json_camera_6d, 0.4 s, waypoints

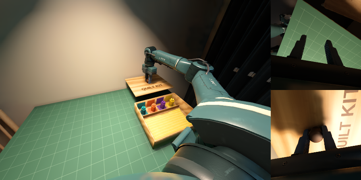R 97 -68 687, 1 82 57, 50 49 -71, 29. L -476 251 148, 0 82 57, -62 -44 65, 44. Base. Head -38 35. Camera 1256, 0 -82 -57
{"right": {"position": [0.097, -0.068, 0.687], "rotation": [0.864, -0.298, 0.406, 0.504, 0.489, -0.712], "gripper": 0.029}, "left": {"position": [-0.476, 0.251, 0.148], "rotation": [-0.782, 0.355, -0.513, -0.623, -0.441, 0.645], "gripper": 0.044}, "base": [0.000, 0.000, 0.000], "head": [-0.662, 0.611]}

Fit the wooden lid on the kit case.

{"right": {"position": [0.142, 0.006, 0.560], "rotation": [0.868, -0.289, 0.404, 0.496, 0.497, -0.712], "gripper": 0.001}, "left": {"position": [-0.476, 0.251, 0.148], "rotation": [-0.782, 0.355, -0.512, -0.623, -0.442, 0.645], "gripper": 0.044}, "base": [0.000, 0.000, 0.000], "head": [-0.661, 0.611]}
